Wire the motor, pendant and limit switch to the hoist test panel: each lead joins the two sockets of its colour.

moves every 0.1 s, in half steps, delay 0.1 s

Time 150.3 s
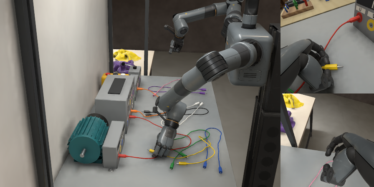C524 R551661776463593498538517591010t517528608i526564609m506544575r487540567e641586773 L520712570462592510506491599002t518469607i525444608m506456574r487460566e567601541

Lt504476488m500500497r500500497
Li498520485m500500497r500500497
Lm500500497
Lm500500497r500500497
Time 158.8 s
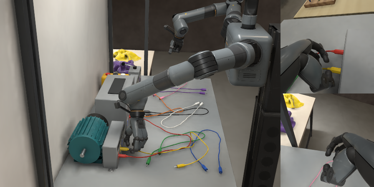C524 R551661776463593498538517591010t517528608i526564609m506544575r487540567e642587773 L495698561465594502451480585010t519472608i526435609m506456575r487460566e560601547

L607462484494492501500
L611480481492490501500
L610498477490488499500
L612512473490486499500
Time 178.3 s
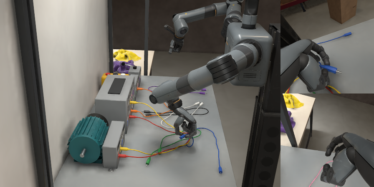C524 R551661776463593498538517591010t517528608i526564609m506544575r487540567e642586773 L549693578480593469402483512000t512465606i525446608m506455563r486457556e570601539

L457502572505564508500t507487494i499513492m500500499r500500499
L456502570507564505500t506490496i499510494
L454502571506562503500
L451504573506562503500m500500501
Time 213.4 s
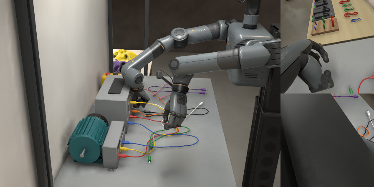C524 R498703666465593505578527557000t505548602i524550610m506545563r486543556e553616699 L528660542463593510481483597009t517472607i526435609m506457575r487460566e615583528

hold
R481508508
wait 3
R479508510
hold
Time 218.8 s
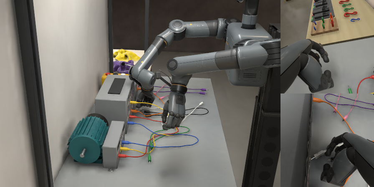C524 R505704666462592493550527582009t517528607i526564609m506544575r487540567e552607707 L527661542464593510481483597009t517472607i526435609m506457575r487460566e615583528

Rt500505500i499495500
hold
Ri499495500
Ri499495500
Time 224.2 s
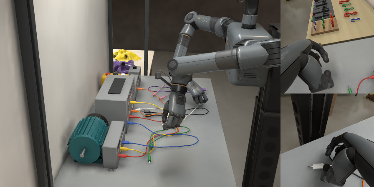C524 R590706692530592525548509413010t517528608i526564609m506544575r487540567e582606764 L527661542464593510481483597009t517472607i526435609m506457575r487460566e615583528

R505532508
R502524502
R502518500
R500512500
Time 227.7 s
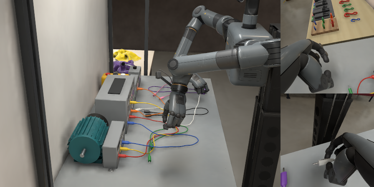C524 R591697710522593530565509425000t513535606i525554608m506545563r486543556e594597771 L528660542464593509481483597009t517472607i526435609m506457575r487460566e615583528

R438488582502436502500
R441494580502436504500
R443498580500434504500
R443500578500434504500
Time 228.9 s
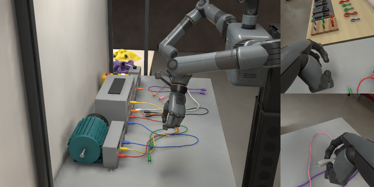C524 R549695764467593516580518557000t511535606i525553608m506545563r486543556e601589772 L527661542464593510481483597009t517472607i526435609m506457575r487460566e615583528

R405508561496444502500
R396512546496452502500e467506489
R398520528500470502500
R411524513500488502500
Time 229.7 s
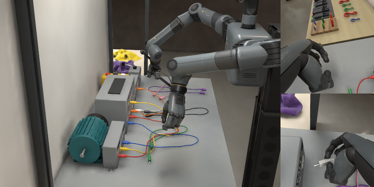C524 R517703777463593500551520584000t512535606i525554608m506545563r486543556e587595766 L527661542464593510481483597009t517472607i526435609m506457575r487460566e615583528

Rt510518491i499484489m500500499r500501499
Rt509514494i499487492m500501498
Rt508511495i499490494
Rm500501500
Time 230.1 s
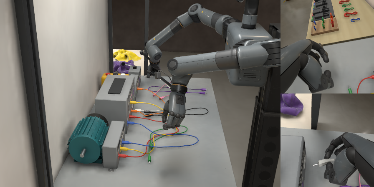C524 R517703777463593500551521584000t513534607i525554609m506546562r486544555e587595766 L527661542464593510481483597009t517472607i526435609m506457575r487460566e615583528

Rm500499501
hold
hold
R496500500500506496500
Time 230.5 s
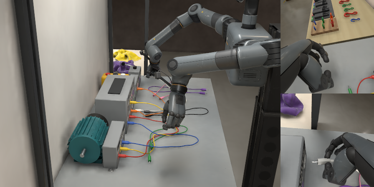C524 R517703777463593500551521584000t515533608i525555609m506545563r486544555e587595766 L527661542464593510481483597009t517472607i526435609m506457575r487460566e615583528

R490502501499512492500i499489493r500499501
R486502499499512490500
R486502501499508492500
R486500501
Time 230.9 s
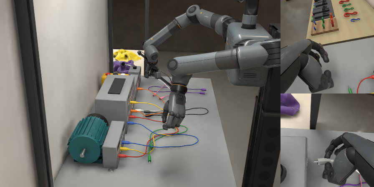C524 R516703777467594502557519580000t515533608i525555609m506545563r486543556e583597764 L527661542464593510481483597009t517472607i526435609m506457575r487460566e615583528

R490498501
R492498501
R492500501
hold
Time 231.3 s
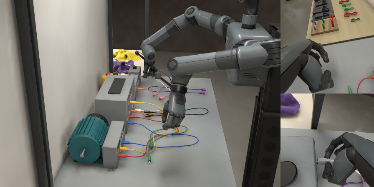C524 R513703777469595502559518579000t515533608i525555609m506545563r486543556e581598763 L527661542464593510481483597009t517472607i526435609m506457575r487460566e615583528

hold
Rt504515493i499487492m500500501
Rt505518491i499485490
R496500500500502500500t506521489i499482487
R494500499500508500500t505517491i499485490m500500499r500501499
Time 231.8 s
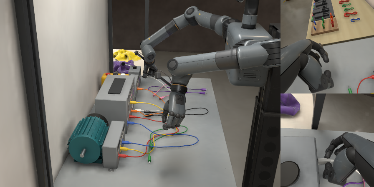C524 R513703777468595502559518579000t515534607i525555609m506545563r486543556e581599763 L527661542464593510481483597009t517472607i526435609m506457575r487460566e615583528

R490500499500514500500t505513494i499488493
R486500499500518500500t506515493i499486491
R484498498500518500500t507517491i499484489
R484500498500514500500t507520489i499482487m500500501r500499501
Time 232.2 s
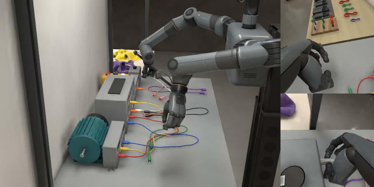C524 R511703777469595505567518572000t513535607i525555609m506545562r486544555e578601761 L527661542464593510481483597009t517472607i526435609m506457575r487460566e615583528

R482500500500510502500t508522487i499480485
R482500502t509523487i498478483
R482500502t510521488
R480500500
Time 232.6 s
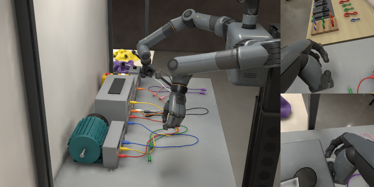C524 R509703777469595508571518568000t510539605i525555608m506545563r486543556e576603759 L527661542464593510481483597009t517472607i526435609m506457575r487460566e615583528

R482500498t511520489
hold
R483500496
L496502498
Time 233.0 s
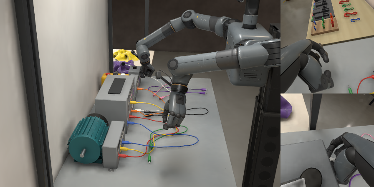C524 R508703778469595508571518568000t509539605i525555609m506545563r486543556e576603759 L528661542464593510481483597009t517472607i526435609m506457575r487460566e615583528

hold
R485500495500496498500
R492500497500490498500 L496502500
R498500496500482500500
R500500498500480500500
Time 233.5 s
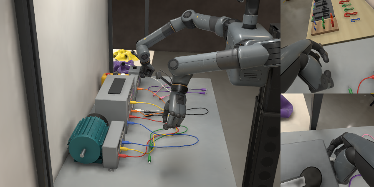C524 R508703778469595506568518571000t509539605i525555609m506545563r486543556e577602760 L528661542464593510481483597009t517472607i526435609m506457575r487460566e615583528

R504500498500484498500
R504500498500490498500 L498500500
hold
L498500500
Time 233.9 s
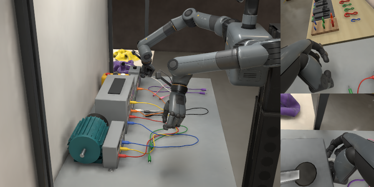C524 R508703778468595504562518577000t510538606i525555609m506545563r486543556e578601761 L528661542464593509481483597009t517472607i526435609m506457575r487460566e616583528

R502500498
Rt508516491i498482487
Rt503506498i500493497 L500500500
Rt500499500i500500501
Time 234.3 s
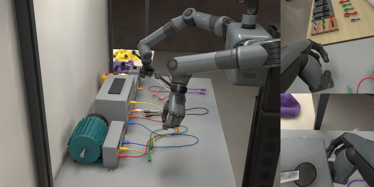C524 R509703778469595503562518577000t510538606i525555609m506545563r486543556e578601761 L527661542464593509481483597009t517472607i526435609m506457575r487460566e615583528

Rt500499500i500501500
Rt500499499i500502499
Rt500499499i500502499
R500500498t502495500i501506499m500500502r500499502 L502500498
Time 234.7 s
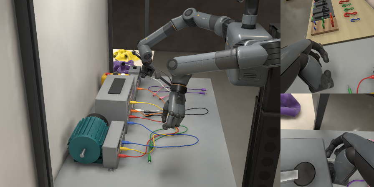C524 R509703777469595503561518577000t509535606i525557610m506545563r486543556e578601761 L527661542464593509481483597009t517472607i526435609m506457575r487460566e615583528

Rt505491501i501509499m500499506r500499505
Rt507492502m500498507r500498506
Rt505497501i500503500m500499507r500498506
Rt503500501m500500506r500499505
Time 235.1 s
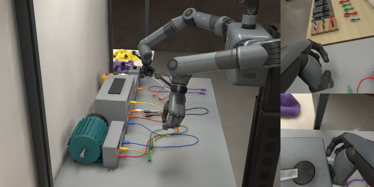C524 R509703777469595503561518577010t514528607i526565608m506544568r487541561e578601761 L527661542464593510481483597009t517472607i526435609m506457575r487460566e615583528

Rt503501501r500500504
R504498500t503500500
R524486498t504500500
R548472495m500500501
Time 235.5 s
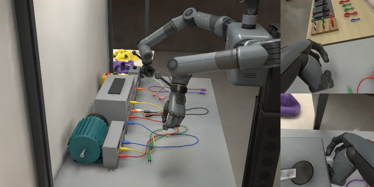C524 R509703777469595503561518577009t516528608i526565609m506544574r487540566e579600761 L527661542464593510481483597009t517472607i526435609m506457575r487460566e615583528

R575458491t500499500
R590450477500498502500t499500500e571444533
R571460441502494502500
R535478402504492502500t499500500
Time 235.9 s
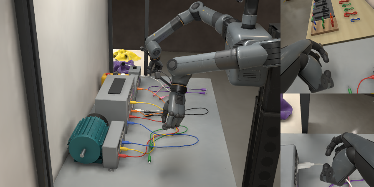C524 R524695775468595503561518577010t518528607i526565609m506544575r487540566e591591768 L527661542464593510481483597009t517472607i526435609m506457575r487460566e615583528

R501494383506492501500
R480504379506490503500
R472506378504488504500e427504451
R475506380504488504500
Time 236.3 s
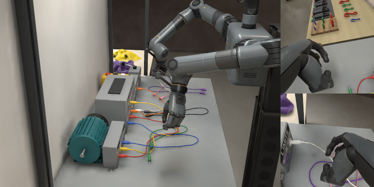C524 R526692748465593505554516583009t517528607i526565609m506544575r487540566e582588761 L527661542464593509481483597009t517472607i526435609m506457575r487460566e615583528

R477506384507490505500
R477508382507488505500
R475508384505488506500
R473508382505488506500
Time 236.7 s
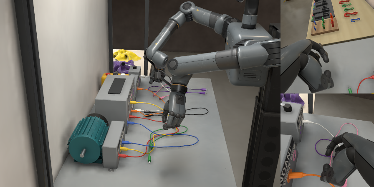C524 R521693723461592506545514588009t517528607i526565609m506544575r487540566e567592747 L527661542464593509481483597009t517472607i526435609m506457575r487460566e615583528

R473508384505488506500
R475510384505488506500
R475514382503490506500
R475516386503490506500
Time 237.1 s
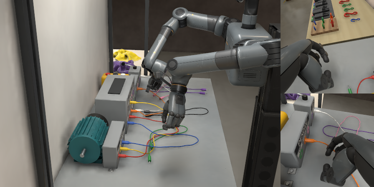C524 R515695700457590506538512592009t517528607i526565609m506544575r487540566e558597733 L527661542464593509481483597009t517472607i526435609m506457575r487460566e615583528

R478520400503492506500
R482522417502494504500
R488518439500496502500
R492510461
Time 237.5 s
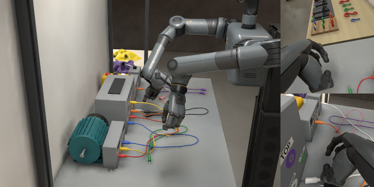C524 R510699678454588506533511594009t517528607i526565609m506544575r487540566e553605714 L527661542464593509481483597009t517472607i526435609m506457575r487460566e615583528

R496506482
R500502496
hold
hold
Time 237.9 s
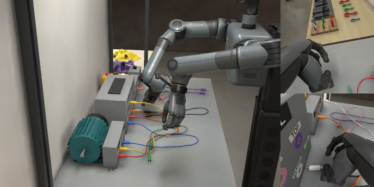C524 R509701673453588505532511594009t517528607i526565609m506544575r487540566e552607710 L527661542464593510481483597009t517472607i526435609m506457575r487460566e615583528

R486514499501504486500
R472528499503506472500
R472536499503506468500
R480538498501506472500
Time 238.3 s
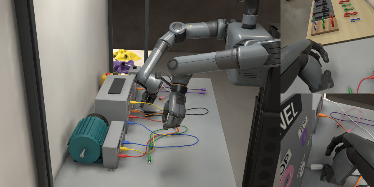C524 R506705672466594508536505593009t517528607i526565609m506544575r487540566e553614704 L527661542464593509481483597009t517472607i526435609m506457575r487460566e615583528

R490534499500504482500
R495544507
R493548511
R495550513
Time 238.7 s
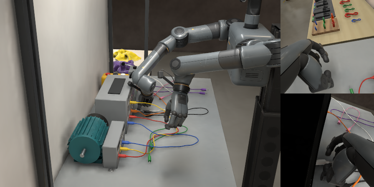C524 R505707670470595505538507592009t517528607i526565609m506544575r487540566e553616703 L529660542463592510481482597009t517472607i526435609m506457575r487460566e615583528

R500548516
L490502505
L487502507
R502546520
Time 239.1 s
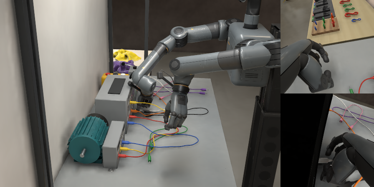C524 R504707669468595503538510592009t517528607i526565609m506544575r487540566e553616704 L529660542463592510481482597009t517472607i526435609m506457575r487460566e615583528

R504544520
R508526517
R513508515 L490500505
R521488514
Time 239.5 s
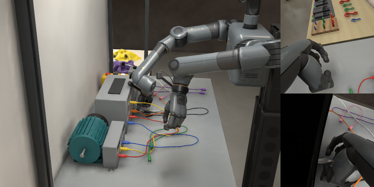C524 R504707670469595504538509592009t517528607i526565609m506544575r487540566e553616704 L528661542463593510481482597009t517472607i526435609m506457575r487460566e615583528

R533472511 L498498502
R545462506 L502498500
R549462503
R540472502 L504500498
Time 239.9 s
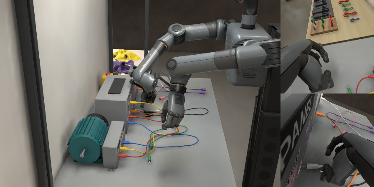C524 R511702672475597508539502592009t517528607i526565609m506544575r487540566e552611707 L527661543464593510481483597009t517472607i526435609m506457575r487460566e615583528

R528484501 L502502498
R514494501
R504498502
hold
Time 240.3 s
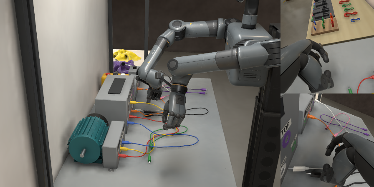C524 R518698673476597509539501592009t517528607i526565609m506544575r487540566e552608711 L527661542464593510481483597009t517472607i526435609m506457575r487460566e616583528

R500500502 L500500502
R503498506 L501500506
R508492525 L513508529500498500500
R517484549498500502500 L529516555500494500500
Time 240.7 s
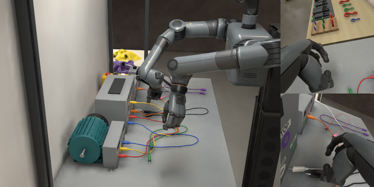C524 R518697674476597509539501592009t517528607i526565609m506544575r487540566e552607713 L528661543464593509481483597009t517472607i526435609m506457575r487460566e615583528

R525474578 L546524584498490500500
R533468597496500502500 L556530605498486500500
R536466605496500502500e535446597 L559534611498484500500
R534464607498500502500e545444592 L559534611498482500500
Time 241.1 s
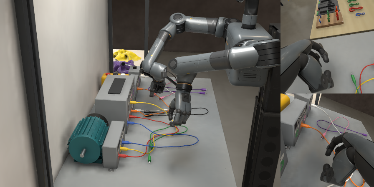C524 R523692688475596507539503592009t517528607i526565609m506544575r487540566e555600727 L536666559463593506474483595009t517472607i526435609m506457575r487460566e608584528

R534464603498500504500 L556534607498482500500
R534464603496502504500 L559534609498480500500e358536548
R536466603496502502500 L559532609498478498500
R536466605498500502500 L559532611496478498500
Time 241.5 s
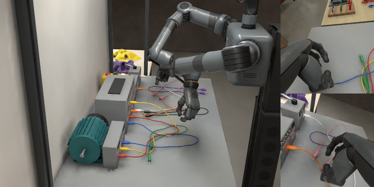C524 R530684711471596505539507592009t517528607i526565609m506544575r487540566e568589748 L549674583462592500462485591009t517472607i526435609m506457575r487460566e581590533

R536464607498500504500 L561534613498478498500e370558611
R534464605496502504500 L559534611498480500500e384534634
R536464603496502504500 L559534609498480500500e407534643
R536464603498502504500 L559532609498478500500e431536643
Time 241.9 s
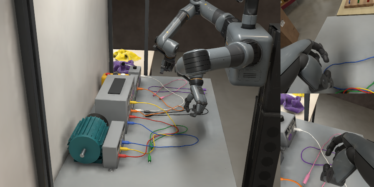C524 R539675737468595501539512592009t517528607i526565609m506544575r487540566e597581768 L564682609463592490446488583009t517472607i526435609m506457575r487460566e548604566

R536464603498502504500 L559534609500478498500e457548637
R536464605498500504500 L557534611500480498500
R536462605498500504500 L559534613500480498500
R536464599498502504500 L559536611500482498500
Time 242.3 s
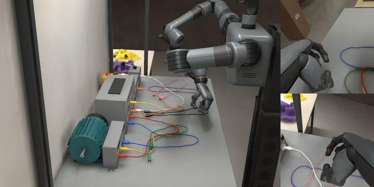C524 R546668759465594499538515591009t517528607i526565609m506544575r487540566e627584775 L577689633466592482434490574009t517472607i526435609m506457575r487460566e542616595

R530470584498502502500 L557536609500482500500
R522478564 L554536607502484500500
R509488535 L550534598502486498500
L542530582502490498500
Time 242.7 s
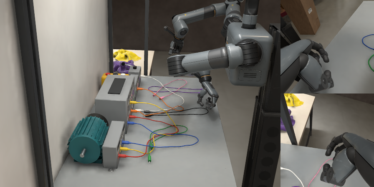C524 R552662775464593498538517591009t517528607i526565609m506544575r487540566e641587774 L588695653468592477426491566009t517472607i526435609m506457575r487460566e546626613

L528522560
R500500498 L518516540
L508510519
hold
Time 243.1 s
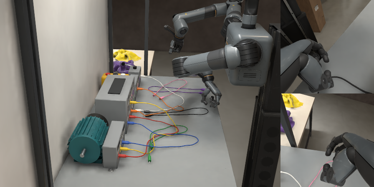C524 R552662776464593498539517591009t517528607i526565609m506544575r487540566e642587773 L595700667470592475423492563009t517472607i526435609m506457575r487460566e553631626

hold
hold
hold
L487514495507498485500
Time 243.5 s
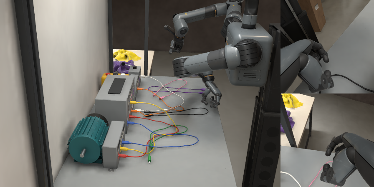C524 R552662776464593498539517591009t517528607i526565609m506544575r487540566e642587773 L596700668470593476423492563009t517472607i526435609m506457575r487460566e553631627

L475528490513496473500
L473536489517494468500
L481538490515496470500
L489534495510498481500
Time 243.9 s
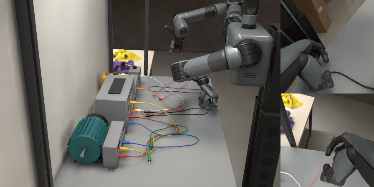C524 R552662776464593498539517591009t517528607i526565609m506544575r487540566e642587773 L592707666489598485420501560009t517472607i526435609m506457575r487460566e550636615

L498526500
L502518502
L502512500
L498506498500500500500
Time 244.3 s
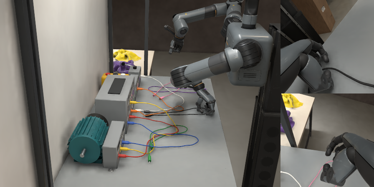C524 R552662776464593498539517591009t517528607i526565609m506544575r487540566e642587773 L591712666495599488420503560009t517471607i526435609m506457575r487460566e551638614

L498504498
Lt501501501
hold
Lt501499501i500502500
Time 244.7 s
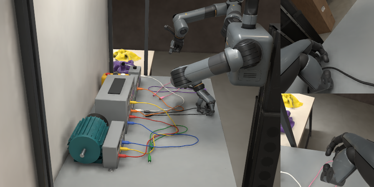C524 R552662776464593498539517591009t517528607i526565609m506544575r487540566e642587773 L591712666495599488420503560009t517471606i526435609m506457575r487460566e551638614

Lt500497501i499504500
Li500504500
Lt500497501i500505500
Li499505500
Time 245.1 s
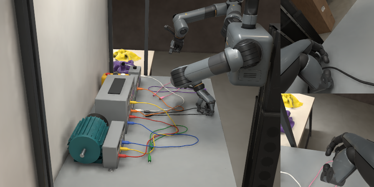C524 R552662776464593498539517591009t517528607i526565609m506544575r487540566e642587773 L591712667495599488420503560005t517469607i525439609m506457575r487460566e551638614

Lt500498501
Lt500503501i499505500
Li500505500
Li500505500
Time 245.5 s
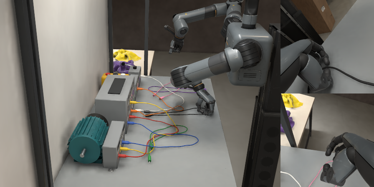C524 R552662776464593498539517591009t517528607i526565609m506544575r487540566e642587773 L591712667495599488420503560002t517468607i525443609m506457575r487460566e551638614

Lt500502501i500502500
Lt501495499i500504497m500500499r500500499
Lt502487496i499510493m500500497r500500497
Lt503480491i499516488
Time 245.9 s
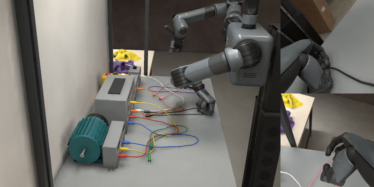C524 R552662776464593498539517591009t517528607i526565609m506544575r487540566e642587773 L591712666495599488420503560000t518468606i524449607m506457575r487460566e551638614

Lt503480490i499516488m500500497r500500497
Lm500500497r500500497
Lt503480490i499517488m500500497
Lt503480489i499518487m500500497r500500497
